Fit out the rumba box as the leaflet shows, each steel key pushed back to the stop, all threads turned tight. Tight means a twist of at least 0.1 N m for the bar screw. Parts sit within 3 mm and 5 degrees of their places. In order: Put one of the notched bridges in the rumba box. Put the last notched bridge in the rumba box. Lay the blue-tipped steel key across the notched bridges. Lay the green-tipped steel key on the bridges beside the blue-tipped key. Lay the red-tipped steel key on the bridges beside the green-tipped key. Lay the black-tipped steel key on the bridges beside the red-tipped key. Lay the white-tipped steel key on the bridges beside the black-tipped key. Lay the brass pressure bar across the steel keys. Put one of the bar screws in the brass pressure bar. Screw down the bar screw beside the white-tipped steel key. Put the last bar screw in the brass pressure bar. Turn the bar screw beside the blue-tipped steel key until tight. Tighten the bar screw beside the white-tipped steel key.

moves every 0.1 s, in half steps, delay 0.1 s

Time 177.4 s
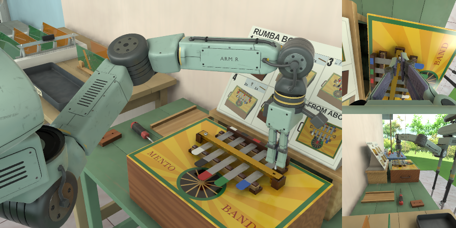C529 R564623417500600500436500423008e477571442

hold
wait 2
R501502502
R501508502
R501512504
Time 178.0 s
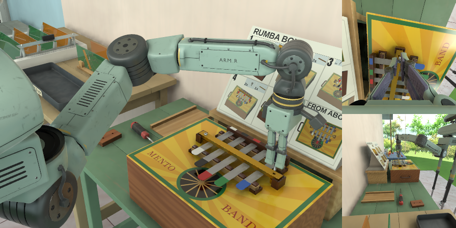C529 R563623417500600500436500423008e477572442

R501512504
R501510502
R500510500
R500512500
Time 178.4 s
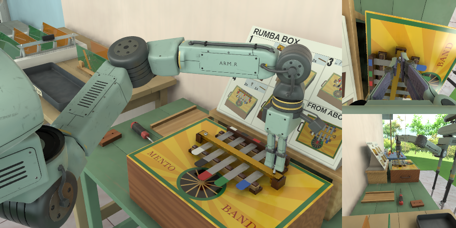C529 R564626418500600499436500423008e477573443

R500512500
R500512500
R500512500
R500512500
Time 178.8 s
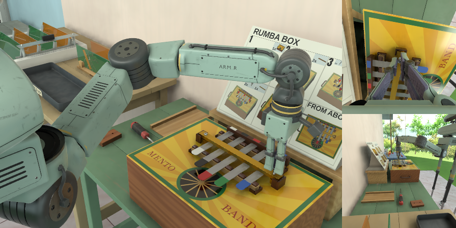C529 R564628418500600500436500423008e477574443

R499510498e499496498
R499510498
R500508500
hold
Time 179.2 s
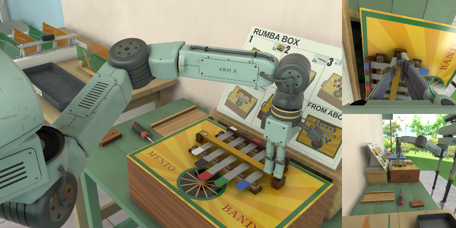C529 R564631417500600500436500423008e477574443

hold
R501502502502530499500
R502502501502566499500
R502502499500594500500e506520505
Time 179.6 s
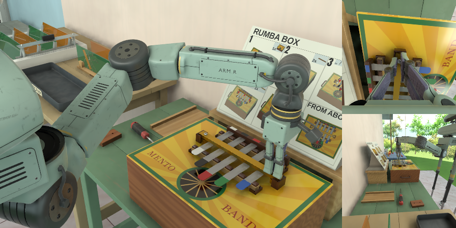C529 R564631417500600500425500434007e477575443

R502502499500608500500
R500502500500616500500e504526507
R500502500499616498500
R500502500499616498500e504522505
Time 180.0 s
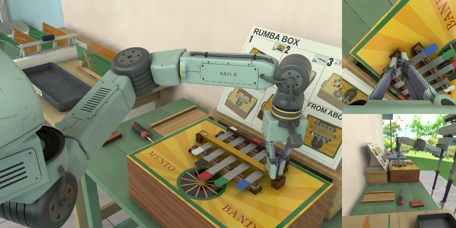C529 R564631417500600500400500506007e478580445

R500502500500618500500
R500502500500620500500e505518503
R500502500500618500500
R500502500500618500500e503518503
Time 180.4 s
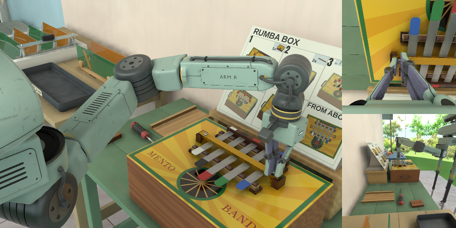C529 R564631417500600500440500580007e479585446

R500502500499618498500
R500502500499618498500e501518504
R501502502500616500500e496498501
R501502502500620500500e494488500
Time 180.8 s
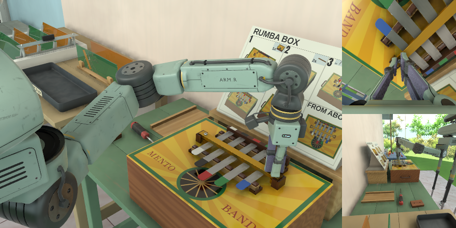C529 R563631417500600500522500598007e480589446

R499502502500616500500e494498502
R501502502500616500500
R501502502500616500500e500504500
R501502502499618498500e494486500
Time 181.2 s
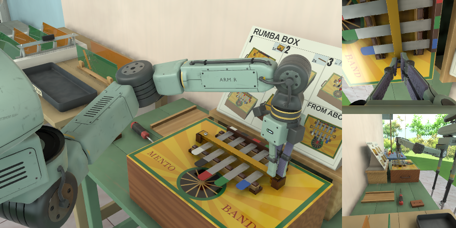C529 R563631417499600500588500547007e480589446

R501502502499618498500e492494502
R501502502500616500500e501508502
R501502502500618500500
R501502502500618500500e498492499
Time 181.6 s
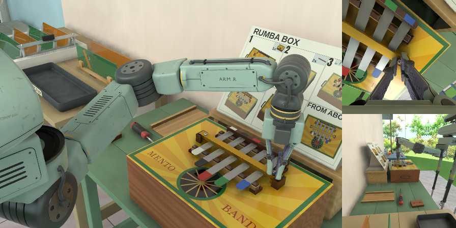C529 R563631417500600500593500464007e480588446

R501502502500620500500e495482497
R501502502499616498500
R501502502500612500500e504512501
R501502502500602500500
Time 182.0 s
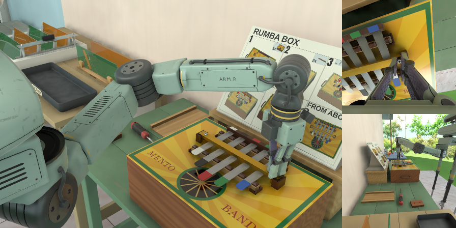C529 R563631417500600500533500406007e480588446

R501502502500584500500
R501502502500548500500e499506502
hold
hold
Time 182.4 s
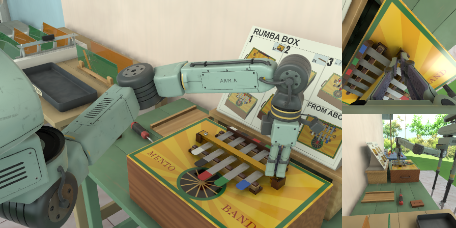C529 R563631417500600500484500401007e481590446

hold
R501498502500466500510
R501496502502432499507e496490499
R501494502502404499500e493480498
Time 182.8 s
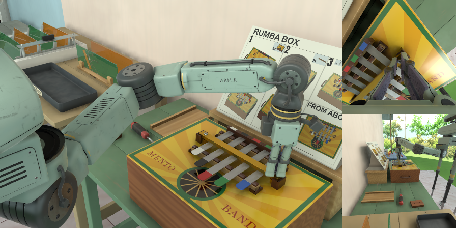C529 R563631417500600500499500400009e480590446

R499496498500388500500
R499498498500380500500e493478498
R499500498500382500500
R498500499500382500500e493478498
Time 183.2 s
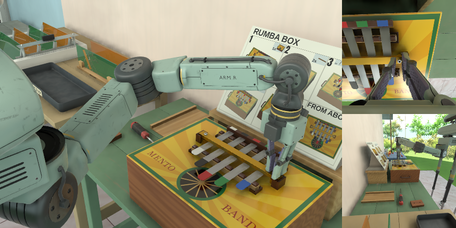C529 R563630417500600500571500430015e479586446

R499502498500380500500
R500500500500382500500e494476495
R500500500500382500500
R499498498500380500500e494474494
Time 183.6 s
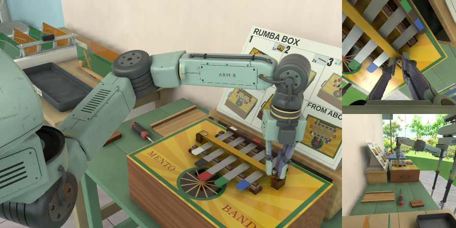C529 R563631417500600500600500510015e478582445

R501500498500384500500e496474493
R502500499500380500500e495470491
R500500500500380500500
R500500500500382500500e500500500
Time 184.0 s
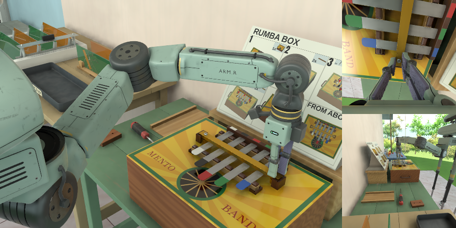C529 R563630417500600501557500582015e477576444

R502500499500380500500
R502502499500380500500
R500500500500380500500e500502500
R500500500500380500500
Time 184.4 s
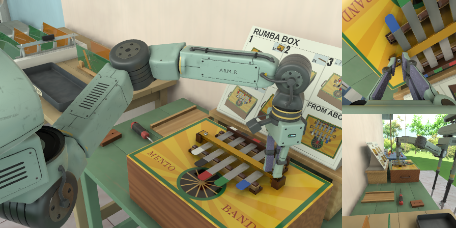C529 R563631417500600501474499597015e478575443

R502500501500380500500e501506502
R502500501500384500500
R501500502500384500500
R501500502500382500500e499504502
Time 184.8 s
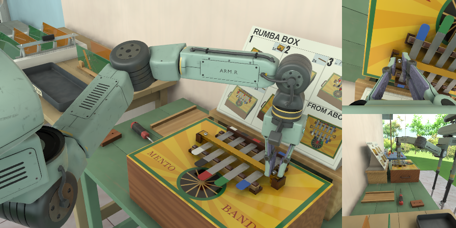C529 R564631417500600500410500543015e478576443

R501500502500378500500
R500502500500382500500
R498500501500384500500
R498498501500400500500e493474492
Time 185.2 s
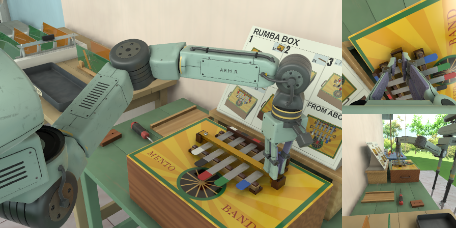C529 R564631417500600500409500458015e478575443

R499500502500418500500
R500504500500450500500
R500506500500482500500
hold
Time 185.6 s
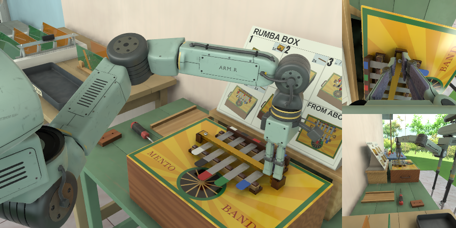C529 R564631417500600500440500420015e477571442

hold
R500502500
R500498500
hold
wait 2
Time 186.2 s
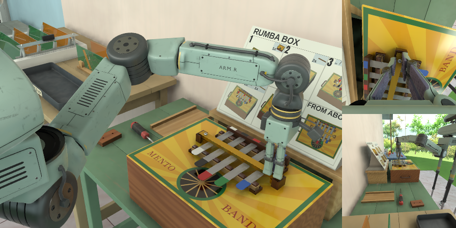C529 R564631417500600500441500419015e477571442

R502500499500534500486
R502500499500568500500e504514505
R500500500500594500500
R502500499499610498500e502522508
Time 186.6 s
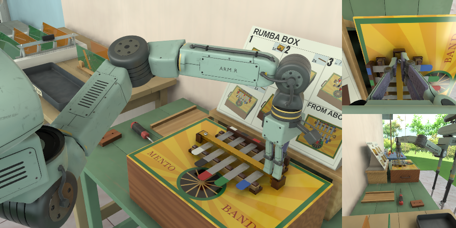C529 R564631417500600500418500442009e477572442

R502500499499618498500
R502500499500618500500
R500500500500620500500e506526506
R500500500499618498500
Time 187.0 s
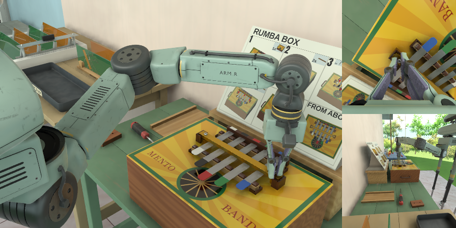C529 R564631417499600500403499523008e478579444

R500500500499620498500e504520505
R500500500500620500500
R500500500502618499500e505518503
R500500500501618498500
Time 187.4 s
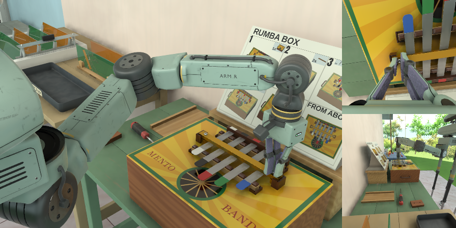C529 R564631417499600500456500590007e479583445

R500500500499618498500e501518504
R500500500500618500500
R500500500500616500500e501518504
R499500502500618500500e501506502
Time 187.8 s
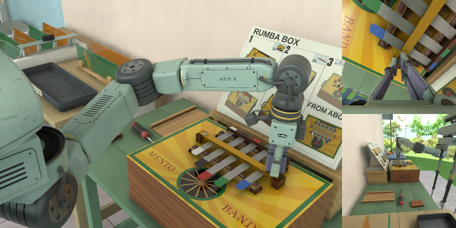C529 R563631417500600500539500592007e480588446

R501500502500620500500e496488499
R501500502500620500500e496490499
R501500502500618500500
R501500502500618500500e502512501
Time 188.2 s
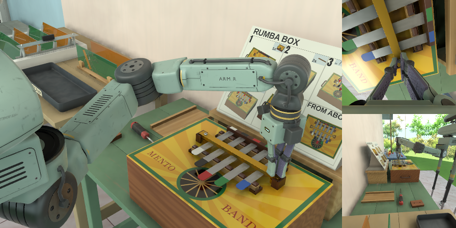C529 R563631417500600500596500529007e480587446

R501500502500620500500e496488499
R501500502500620500500e494488500
R501500502500618500500e500502500
R501500502500616500500
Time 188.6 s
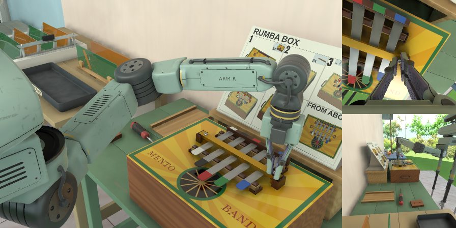C529 R563631417500600500583500445007e479587446

R502500501500616500500e504514501
R502500501500616500500
R502500501500602500500e502512501
R502500501500582500500
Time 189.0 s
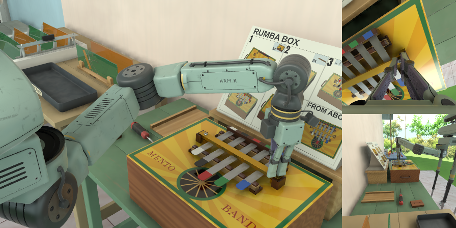C529 R563631417500600500514500401007e480591446

R500500500500548500500
hold
hold
hold
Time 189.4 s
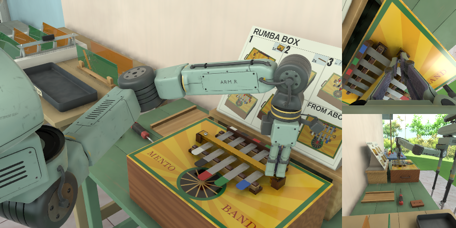C529 R563631417500600500485500401007e481592446

R500500500500468500510e498488499
R500498500500434500508e493474498
R500498500500406500500e488454495
R499498498500390500500
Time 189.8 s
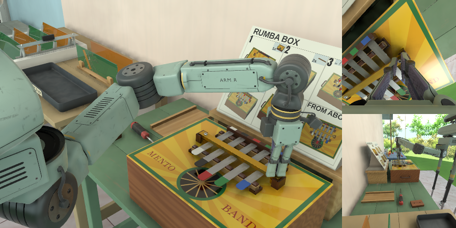C529 R563631418500600500516500401013e480590446

R499500498500382500500e493470496
R499502498500382500500
R498500501500380500500e493474496
R499500498500382500500
